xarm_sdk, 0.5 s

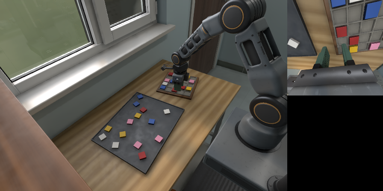R 481 -100 79, 1 0 -100, 28 -96 0, 37. Base. Camera 106 545 689, 54 -51 -67, -75 -66 -9
arm.set_servo_cartesian([481.4, -100.0, 79.1, 179.8, -0.4, 16.1])
arm.set_gripper_position(337)
base.move(0.0, 0.0, 0.0)

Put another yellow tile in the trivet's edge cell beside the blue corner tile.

arm.set_servo_cartesian([522.4, 18.0, 78.9, 180.0, -0.7, 15.6])
